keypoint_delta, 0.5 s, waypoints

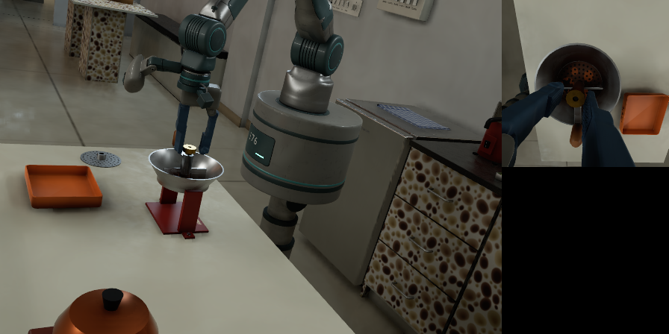R -66 400 1092, 1 100 0, -98 1 -19, 37. Camera 580, 8 35 93, 98 -22 0

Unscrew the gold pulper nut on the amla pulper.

R502499500461501493534500507
